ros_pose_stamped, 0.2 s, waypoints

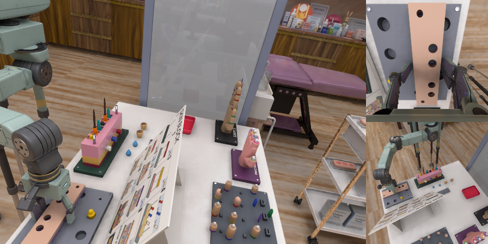R 649 -467 38, 0 0 -100, -100 -9 0, 72. Camera 986 -801 622, -12 84 -53, 96 23 14
pose: {position: {x: 0.6494, y: -0.4667, z: 0.0376}, orientation: {x: -0.738, y: 0.674, z: 0.001, w: 0.000}}
gripper: {position: 0.0717}

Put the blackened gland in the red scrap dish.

pose: {position: {x: 0.6517, y: -0.4613, z: 0.0516}, orientation: {x: -0.739, y: 0.674, z: 0.001, w: 0.000}}
